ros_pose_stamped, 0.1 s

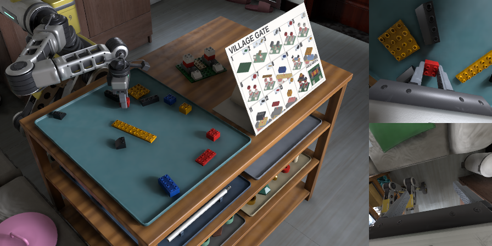R 281 -370 887, 0 0 -100, 0 -100 0, 110. L 2 512 807, 0 0 -100, 70 72 0, 31. Base. Camera 606 1448 1691, -51 -54 -67, -71 70 -2
right_pose: {position: {x: 0.2813, y: -0.3705, z: 0.8872}, orientation: {x: 1.000, y: 0.000, z: 0.000, w: 0.000}}
right_gripper: {position: 0.1100}
left_pose: {position: {x: 0.0016, y: 0.5120, z: 0.8072}, orientation: {x: 0.377, y: 0.926, z: 0.002, w: 0.001}}
left_gripper: {position: 0.0307}
base: {forward: 0.0000, left: 0.0000, turn_left: 0.000}

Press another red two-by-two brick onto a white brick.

right_pose: {position: {x: 0.2812, y: -0.3706, z: 0.8872}, orientation: {x: 1.000, y: 0.000, z: 0.000, w: 0.000}}
left_pose: {position: {x: -0.0198, y: 0.5117, z: 0.8332}, orientation: {x: 0.417, y: 0.909, z: 0.002, w: 0.001}}
left_gripper: {position: 0.0211}
